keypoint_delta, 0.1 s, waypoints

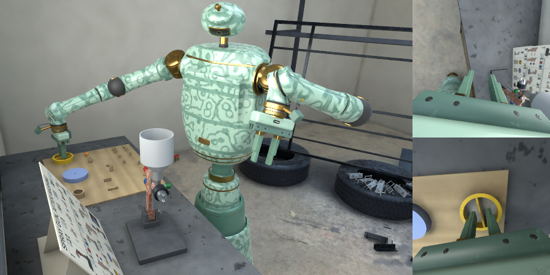R -641 666 1367, 0 100 0, -66 0 75, 22. L 166 377 792, -21 94 -26, -95 -26 -18, 34. Base. Camera 708, 2 37 93, 100 -4 0

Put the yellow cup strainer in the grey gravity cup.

R500508500500500500500500500 L501500500498499501498500502 B500499500
